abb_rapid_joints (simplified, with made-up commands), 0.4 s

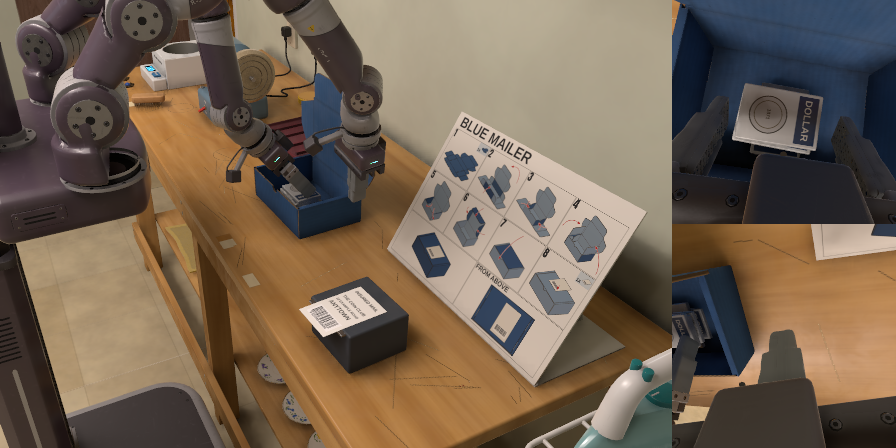R joints 12 34 22 90 23 33 -33, 492 -232 133, 9 20 -98, 4 -98 -20, 0. L joints -40 47 16 109 52 -32 -13, 463 -23 73, 61 4 -80, 3 -100 -3, 94. Torso joints 743. Base. Camera -54 -1175 724, 40 76 -52, 88 -47 0
T_ROB_R: MoveAbsJ [12.0,34.3,21.7,90.1,23.1,33.5,-33.4], v10, fine, tool0;
T_ROB_R: g_MoveTo 0.0;
T_ROB_L: MoveAbsJ [-39.6,47.0,16.4,108.5,52.0,-32.0,-13.1], v10, fine, tool0;
T_ROB_L: g_MoveTo 94.0;
Set_torso [742.7];
Set_base [0.0,0.0,0.0];

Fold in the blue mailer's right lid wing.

T_ROB_R: MoveAbsJ [13.2,49.1,14.3,70.3,26.6,45.9,-34.6], v300, fine, tool0;
T_ROB_L: MoveAbsJ [-31.8,39.0,17.6,108.7,38.1,-15.0,-4.1], v80, fine, tool0;
Set_base [-0.1,0.0,0.0];
